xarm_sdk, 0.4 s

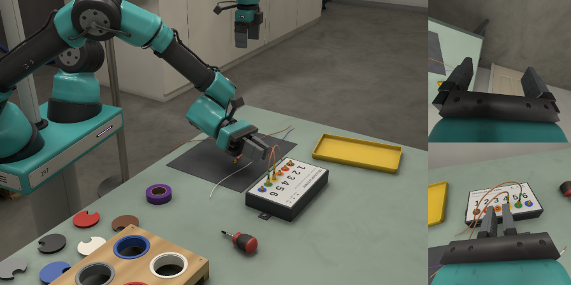R 773 -53 80, 93 -27 -25, -25 -96 10, 14. L 534 441 201, 0 0 -100, 0 100 0, 94. Camera 1147 -1066 684, -39 79 -47, 90 43 -2
right.set_servo_cartesian([772.7, -52.6, 80.5, 158.2, -74.6, 6.6])
right.set_gripper_position(125)
left.set_servo_cartesian([534.3, 440.8, 201.3, -179.9, 0.0, 180.0])
left.set_gripper_position(850)

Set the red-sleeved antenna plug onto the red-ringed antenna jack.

right.set_servo_cartesian([739.3, -28.7, 99.0, 166.6, -60.9, 30.5])
right.set_gripper_position(197)
left.set_servo_cartesian([534.4, 440.7, 201.3, -180.0, 0.0, 180.0])
